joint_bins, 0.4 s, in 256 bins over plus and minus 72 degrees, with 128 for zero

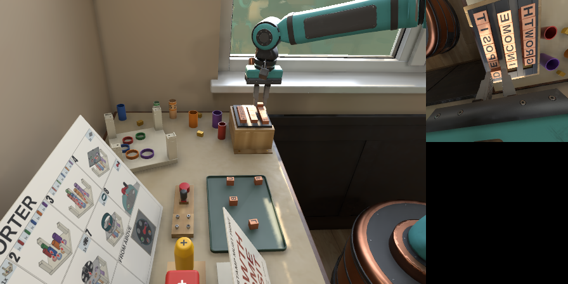R joints 29 8 100 0 72 62, 640 -321 114, 0 0 -100, 100 -1 0, 19. Camera 871 588 572, -7 -82 -56, -100 6 3

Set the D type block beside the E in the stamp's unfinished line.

128 128 129 128 127 128 0
